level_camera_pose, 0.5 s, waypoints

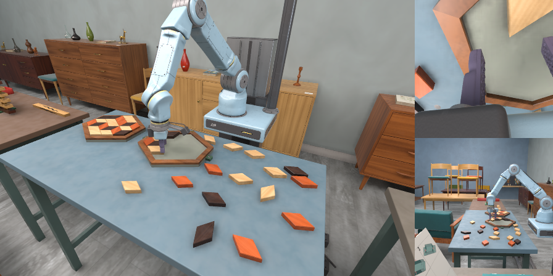R -161 412 649, 0 100 0, -8 0 100, 52. Base. Camera 469, 1 49 87, 100 -2 0
R460603412500600500492500600052 B500500500

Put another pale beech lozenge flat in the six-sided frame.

R504603388500600500483500599052
